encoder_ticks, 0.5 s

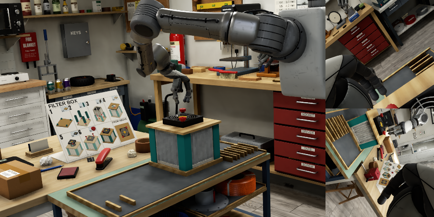R joints 19 68 6 94 104 -77 -87, 624 -522 342, 57 1 -82, 5 100 5, 25, tips 14 22 134, 16 80 135, 7 47 80, -11 43 71. L joints 95 49 -117 84 -21 37 98, 632 75 271, 0 0 -100, 0 100 0, 36, tips 14 -24 134, 25 -76 135, 7 -76 135, -11 -43 72. Torso joints 801. Base. Camera -639 1319 617, 73 -65 -21, -67 -74 -7
2268,2827,2120,3116,3230,1176,1057,25,14,22,134,16,80,135,7,47,80,-11,43,71,3132,2611,719,3005,1804,2472,3160,36,14,-24,134,25,-76,135,7,-76,135,-11,-43,72,801,0,0,2048

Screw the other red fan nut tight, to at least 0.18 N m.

2268,2827,2121,3116,3230,1176,1057,25,14,22,135,16,79,135,7,47,80,-11,44,70,3084,2575,738,2941,1804,2539,3063,36,14,-24,135,26,-76,135,7,-77,135,-12,-43,71,801,0,0,2048
